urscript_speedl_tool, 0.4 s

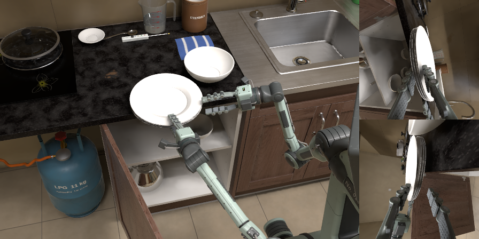R 113 1014 1057, -96 28 0, 28 96 -4, 48. L -19 1019 977, -32 25 91, -4 -97 25, 20. Camera 1952, 0 72 70, 100 -1 0

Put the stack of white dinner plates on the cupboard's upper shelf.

speedl(in_tool([0.145, -0.022, 0.001, -0.12, 0.20, 0.07]), a=5) # right
rq_move(136) # right
speedl(in_tool([0.000, 0.000, 0.000, 0.00, 0.00, 0.00]), a=5) # left
rq_move(255) # left
